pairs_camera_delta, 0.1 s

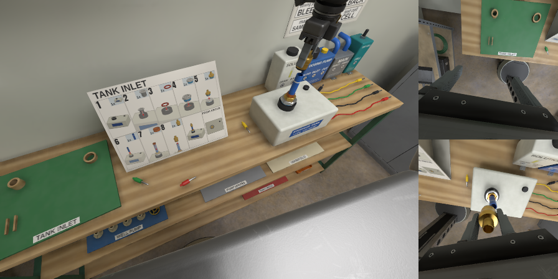R 293 -245 574, -1 58 81, 69 -58 42, 38. L -600 100 247, 0 57 82, 95 -24 17, 110. Base. Camera 641, 0 -57 -82

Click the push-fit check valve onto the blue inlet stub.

R: position x=+11 y=+4 z=+18 rotation rx=+0.3 ry=+0.3 rz=-0.2 grip=-9 | L: position x=+0 y=+0 z=+0 | base forward=+0 left=+0 turn_left=+0.0
